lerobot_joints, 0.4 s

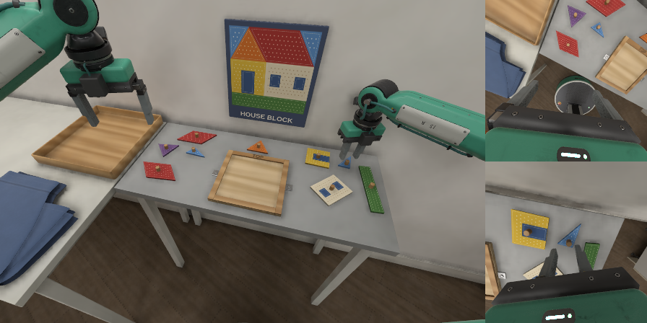R joints 79 56 -83 90 -96 88 -149, 630 -383 54, 0 0 -100, 4 -100 0, 36. L joints 88 44 -63 103 95 -115 60, 560 234 270, 0 0 -100, 0 -100 0, 110. Torso joints 523. Base. Camera 136 -6 555, 70 -4 -72, -6 -100 0
{"right_j1.pos": 79.4, "right_j2.pos": 55.9, "right_j3.pos": -83.3, "right_j4.pos": 89.6, "right_j5.pos": -95.7, "right_j6.pos": 87.7, "right_j7.pos": -148.7, "right_grip.pos": 32, "left_j1.pos": 88.0, "left_j2.pos": 43.7, "left_j3.pos": -63.0, "left_j4.pos": 103.1, "left_j5.pos": 94.5, "left_j6.pos": -115.2, "left_j7.pos": 60.1, "left_grip.pos": 100, "t1.pos": 522.8, "forward.pos": 0.0, "left.pos": 0.0, "turn_left.pos": 0.0}

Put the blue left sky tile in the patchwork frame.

{"right_j1.pos": 78.4, "right_j2.pos": 55.9, "right_j3.pos": -83.4, "right_j4.pos": 88.0, "right_j5.pos": -96.0, "right_j6.pos": 86.5, "right_j7.pos": -150.4, "right_grip.pos": 32, "left_j1.pos": 88.0, "left_j2.pos": 43.7, "left_j3.pos": -63.0, "left_j4.pos": 103.1, "left_j5.pos": 94.5, "left_j6.pos": -115.2, "left_j7.pos": 60.1, "left_grip.pos": 100, "t1.pos": 522.8, "forward.pos": -0.2, "left.pos": -0.1, "turn_left.pos": 0.0}
